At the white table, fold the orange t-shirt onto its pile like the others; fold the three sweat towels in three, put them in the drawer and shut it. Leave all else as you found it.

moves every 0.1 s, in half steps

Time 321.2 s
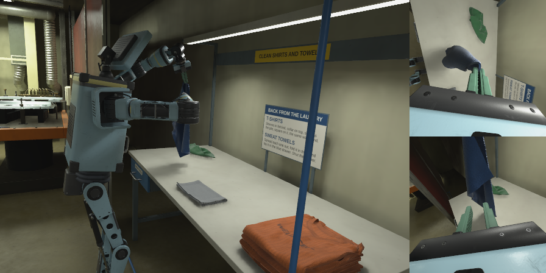C511 R467556673495534594600500505025e485536546 L471507721525590536592467519003e390491724

hold
hold
hold
hold
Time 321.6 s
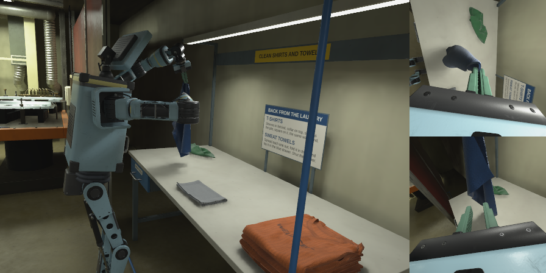C511 R467556673495534594600500505025e485536546 L471507721525590536592467519003e390491724

hold
hold
hold
hold
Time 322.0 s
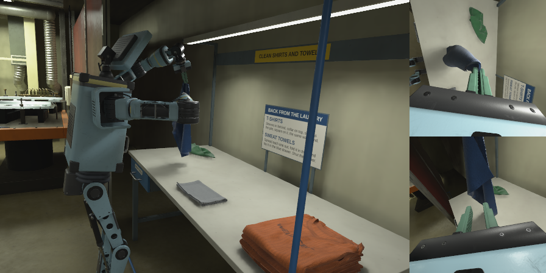C511 R467556673495534594600500505025e485536546 L471507721525590536592467519003e390491724

hold
hold
hold
hold
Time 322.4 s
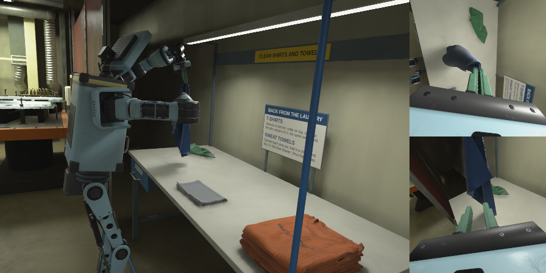C511 R467556673495534594600500505025e485536546 L471507721525590536592467519003e390491724

hold
hold
hold
hold
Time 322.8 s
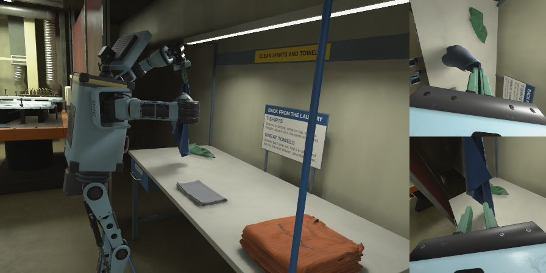C511 R467556673495534594600500505025e485536546 L471507721525590536592467519003e390491724

hold
hold
hold
hold
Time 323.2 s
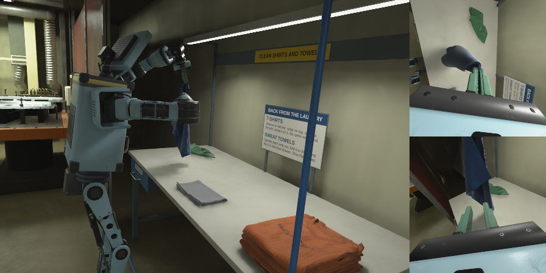C511 R467556673495534594600500505025e485536546 L471507721525590536592467519003e390491724

hold
hold
hold
hold
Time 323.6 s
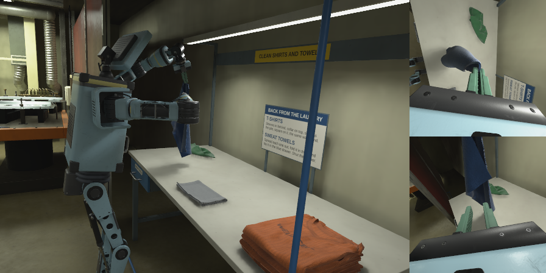C511 R467556673495534594600500505025e485536546 L471507721525590536592467519003e390491724

hold
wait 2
R501508498 L513500516501500496500
R503514497500498500500 L525502533502498494500
R504518495499496502500 L533504542502496494500
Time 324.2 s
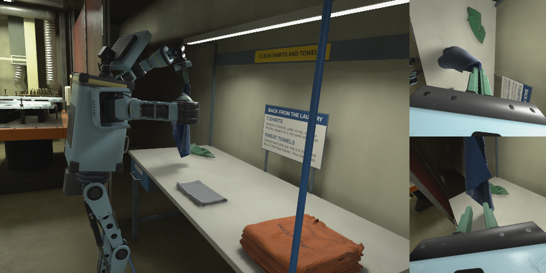C511 R467557672495534594600500506025e485536545 L473507725527589536591465520003e391492723

R505518494499496502500 L534504543502496494500
R506520492498496499500 L533506542504498493500
R504522493498494499500 L531510538504498493500
R502522494498494499500 L526512534502496491500
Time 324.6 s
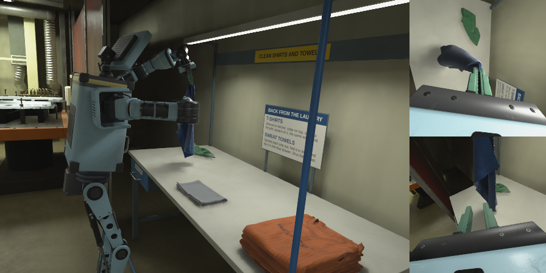C511 R468562671491535593600500509025e485535544 L480509733530587538589460522003e394494722

R502524494498494499500e498484499 L524514530502496491500
R504526493497494500500 L518518522502496491500
R505524494497494500500 L511526514502494491500
R502526494497494500500 L507540511501492493500
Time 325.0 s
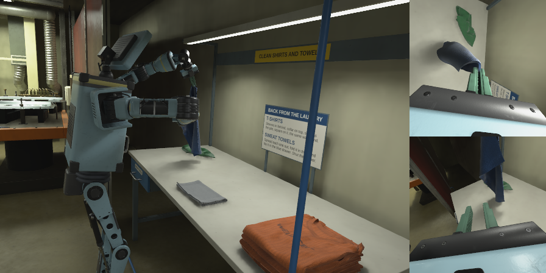C511 R469567669487537592599500514025e485531544 L484513738533585540586455525003e395497724

R502528494 L504552508498492493500
R504530495500496500500 L502560504495492496500e487520525
R504530495500494500500 L499562502495492496500
R504526495498494499500 L494558495495494496500
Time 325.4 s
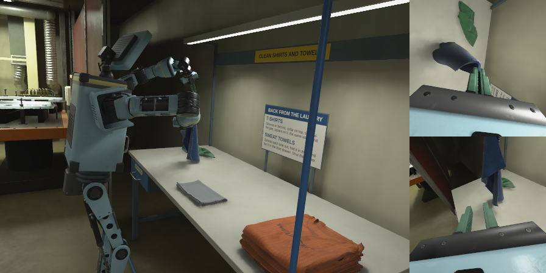C511 R470573668484537591598500518025e485526546 L485525740534585541582452531003e393502729

R502528494498496499500 L488554490495494496500
R501530496500496500500 L484550482494494498500
R502532494499494502500 L479550472496496499500
R504530495500494500500 L473548467496496499500
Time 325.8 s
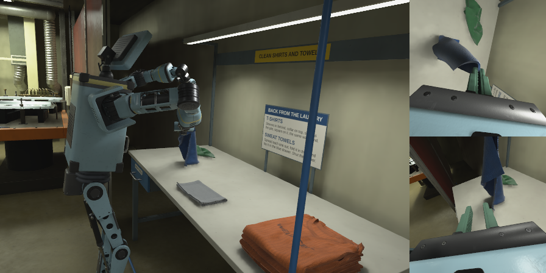C511 R471580667480537591598500521025e484519552 L482537736534585539580452536003e390506735

R503530497500496500500 L465546467496494499500
R501532496500496500500 L464548462494494498500
R501528496500496500500e504514508 L463546460495494496500
R503528497500496500500e505518507 L465542461496496499500
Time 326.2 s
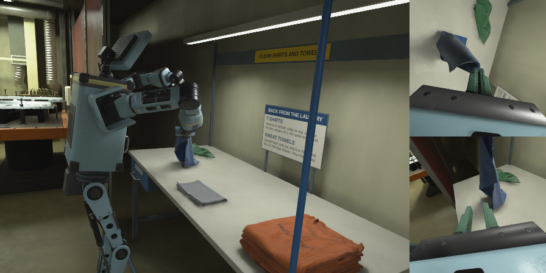C511 R471586666477537590597500524025e485520554 L474547728534586538577451541003e385510740

R503530497500494500500e505520507 L468540463496496499500
R503530497e505520507 L470538468496494499500
R501526498500496500500e503518505 L470534468495494496500
R500528497500496500500e502518507 L468536469497496497500
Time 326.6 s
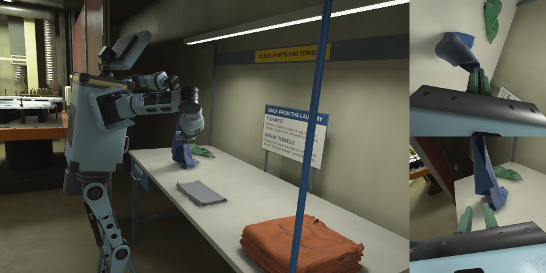C511 R471592666474537589596500528025e486525556 L468555721534586537575451545003e383512742

R500526497500496500500e502518507 L468532469497496497500
R501526498500496500500e502518507 L471530469497496497500
R501528498500496500500e504518508 L471532469497496497500
R501522498500496500500e504514508 L473526470497496497500
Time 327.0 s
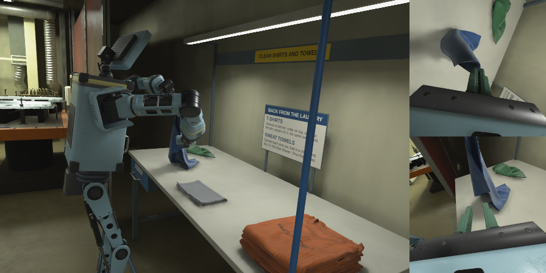C511 R472598665472537588595500531025e487528557 L461562714535586536573450547003e381514744

R501524498 L472526472496496499500
R500522500500496500500 L473522473497496497500
R500518500 L476518475497496497500
R500518500 L478518477498496499500
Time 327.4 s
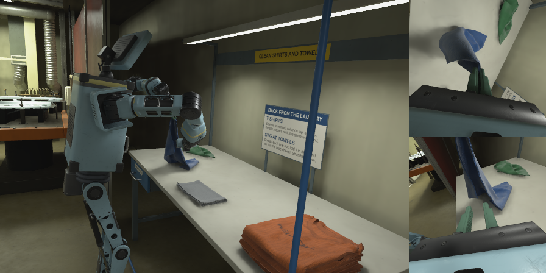C511 R472602665469537588594500533025e487531560 L455567709535586536571450551003e381516745

R500518500500498500500 L479518478498496499500
R500510500 L486510486
L495502496
hold
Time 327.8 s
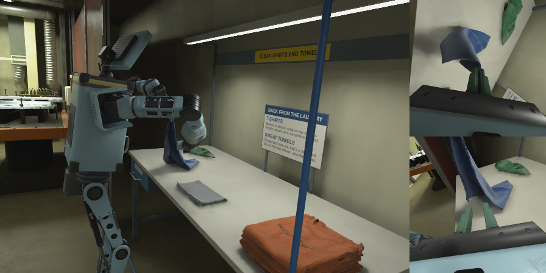C511 R472605665468537587594500534025e487532561 L452569706535586536569450552003e381517745

hold
E500501
E497513
E492534
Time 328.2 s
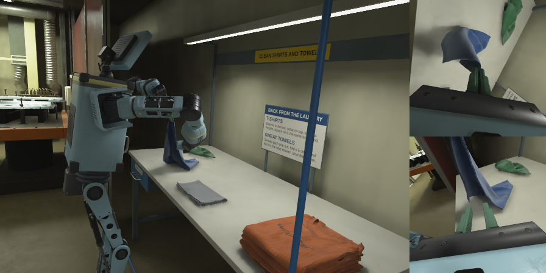C511 R472605665469537587594500534025e487532561 L453569706535587536569450552003e381517745

E488552
E488552
hold
L500500500
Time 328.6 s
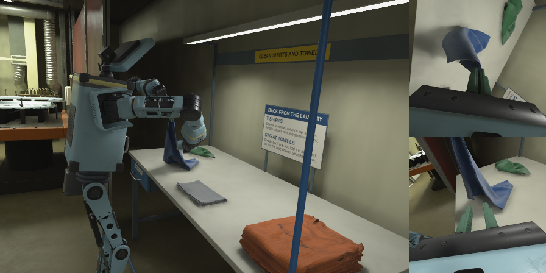C511 R472605665469537587594500534025e487532561 L453569706535587536569450552003e381517745

hold
hold
hold
hold
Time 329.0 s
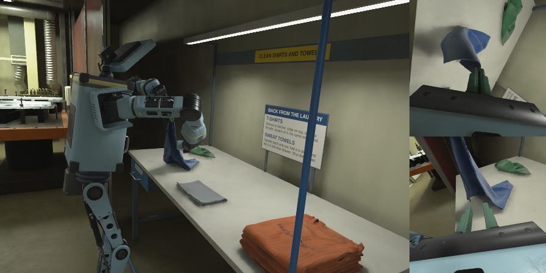C511 R472605665469537587594500534025e487532561 L453569706535586536569450552003e381517745

hold
hold
hold
hold
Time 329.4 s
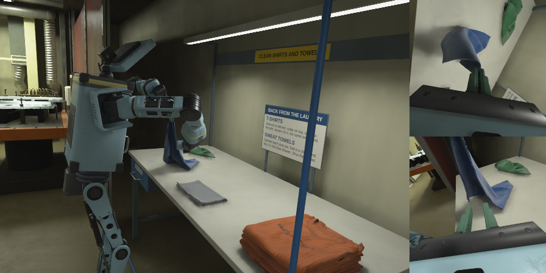C511 R472605665469537587594500534025e487532561 L453569706535586536569450552003e381517745

hold
hold
hold
hold
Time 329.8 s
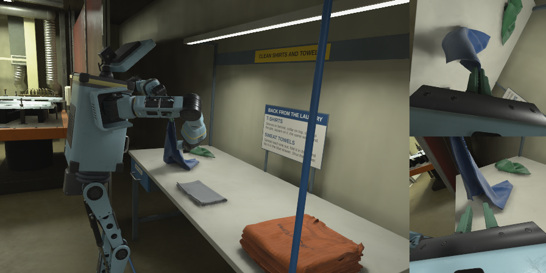C511 R472605665469537587594500534025e487532561 L453569706535586536569450552003e381517745

hold
R488510509498494499500
R477518518496490499500
R471524526496488499500
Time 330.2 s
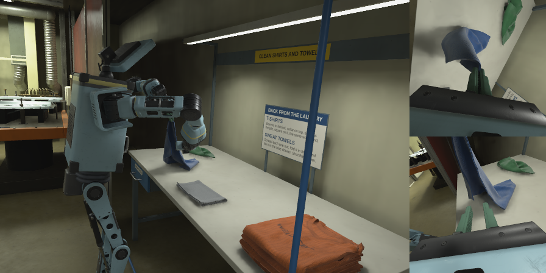C511 R469607667465539586593500537025e488532564 L453569706535586536569450552003e381517745

R468526531497486498500
R464528533497484498500
R464528533497482498500
R462530534495482496500
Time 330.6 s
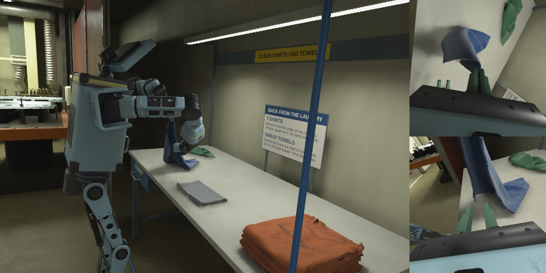C511 R463612673458541581589500546025e487534577 L453569706535586536569450552003e381517745

R463530537494484498500
R465528541496488499500
R468528541498494499500
R472524539
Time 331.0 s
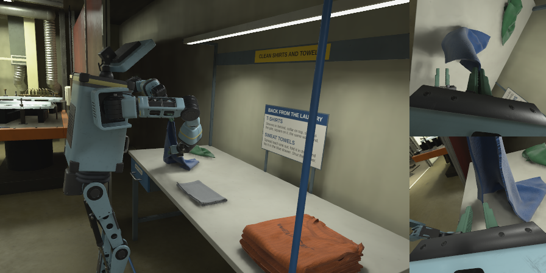C511 R455619682450544574583500556025e484537591 L453569706535586536569450552003e381517745

R473522537
R477518535
R480516530
R490508517
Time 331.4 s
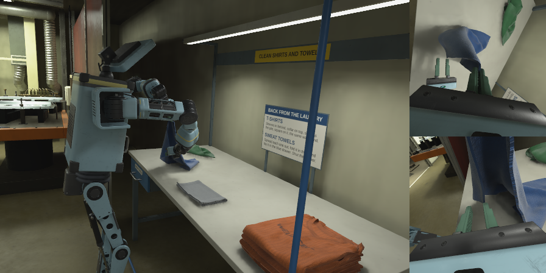C511 R449623690450544574583500556025e481542597 L453569706535586536569450552003e381517745

hold
hold
hold
hold
